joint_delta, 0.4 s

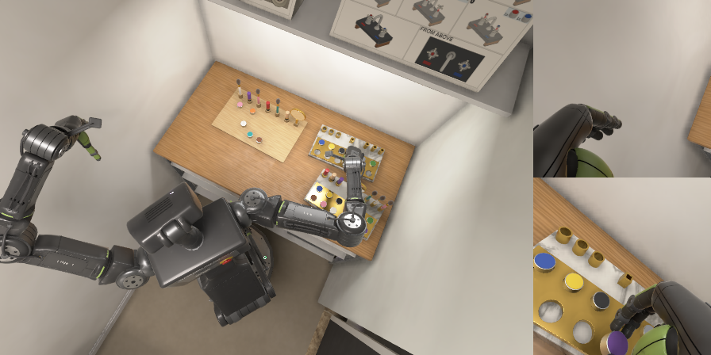R joints 77 139 -104 102 78 -31 28, 88 -703 79, 0 1 -100, 58 -81 0, 23, tips 15 27 124, 24 64 126, 6 65 126, -10 43 56, -22 42 51. L joints -35 147 92 88 105 -102 57, 399 128 536, 0 0 -100, -100 0 0, 96, tips 15 12 123, 21 -106 124, 4 -106 125, -13 -107 122, -28 -104 102. Torso joints 448. Base. Camera -180 -152 1304, 28 -15 -95, -48 -88 0

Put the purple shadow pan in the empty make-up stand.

R594505482299730454140485t500511497i499495499m500494498r500500500l500500500 L499499500501500501501500 B500500500
